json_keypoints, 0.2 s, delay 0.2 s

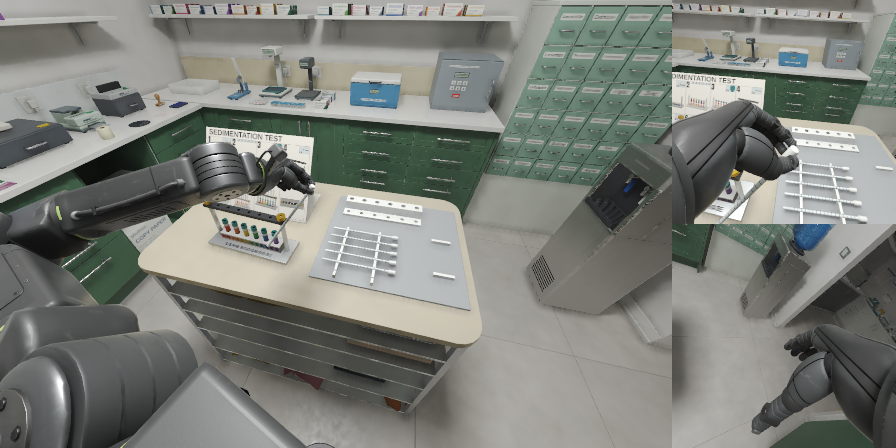R 415 -340 1178, 0 0 -100, 88 -48 0, 81, tips 13 -10 103, 18 89 104, 3 90 105, -11 90 102, -24 88 86. L 469 325 1171, 51 -48 -71, -74 -67 -8, 7, tips 12 -28 104, 20 -48 106, 5 -49 105, -8 -34 49, -17 -32 45. Base. Head 31 42. Camera 123 44 1462, 63 39 -67, 52 -85 0
{"right": {"points": [414.8, -339.6, 1297.6, 371.2, -315.6, 1177.4, 459.4, -364.0, 1177.8], "thumb": [12.6, -10.4, 103.3], "index": [17.7, 89.0, 104.3], "middle": [3.3, 89.6, 105.3], "ring": [-10.5, 89.9, 102.2], "little": [-23.6, 87.9, 85.7]}, "left": {"points": [407.3, 382.6, 1256.5, 458.7, 315.4, 1170.3, 479.0, 333.8, 1172.4], "thumb": [12.4, -28.4, 104.0], "index": [19.8, -48.2, 105.5], "middle": [4.9, -48.7, 105.2], "ring": [-8.0, -34.1, 49.2], "little": [-17.2, -32.1, 45.5]}, "base": [0.0, 0.0, 0.000], "head": [0.550, 0.730]}

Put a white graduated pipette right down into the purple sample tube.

{"right": {"points": [415.1, -339.8, 1297.4, 371.3, -315.8, 1177.3, 459.6, -364.2, 1177.6], "ring": [-10.6, 89.9, 102.2]}, "left": {"points": [377.1, 462.3, 1284.1, 454.8, 388.5, 1229.2, 467.5, 403.9, 1230.1], "thumb": [13.4, -36.9, 101.4], "index": [18.9, -43.1, 103.6], "middle": [5.0, -45.1, 103.3], "ring": [-8.2, -34.3, 48.8], "little": [-16.7, -32.0, 45.8]}, "base": [0.0, -0.1, 0.000], "head": [0.551, 0.730]}
